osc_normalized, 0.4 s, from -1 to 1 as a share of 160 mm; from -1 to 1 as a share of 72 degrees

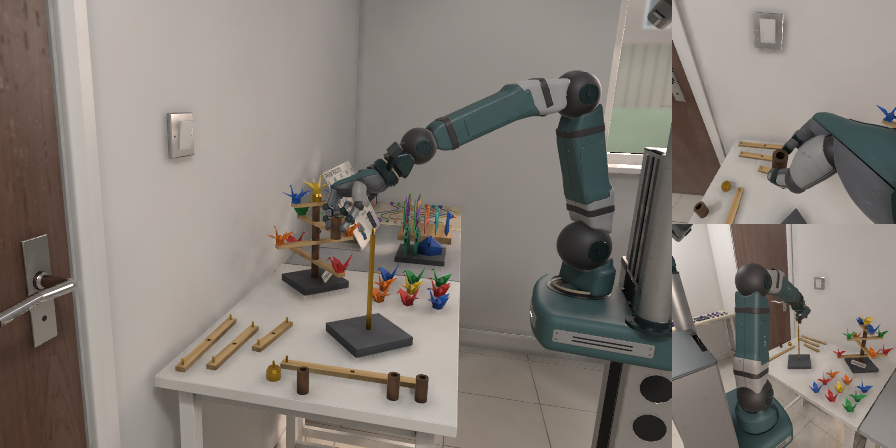R 547 318 263, 9 59 -81, 99 -15 0, 7, tips 15 31 124, 16 63 125, 7 44 67. Base. Camera 193 1266 506, 34 -91 -23, -93 -36 3

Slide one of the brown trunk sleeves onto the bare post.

[-0.295, -0.294, 0.162, -0.003, 0.000, -0.027, 1.00, 0.002, 0.009, -0.001, 0.002, -0.019, -0.007, 0.000, 0.003, -0.015, 0.000, 0.000, 0.000]
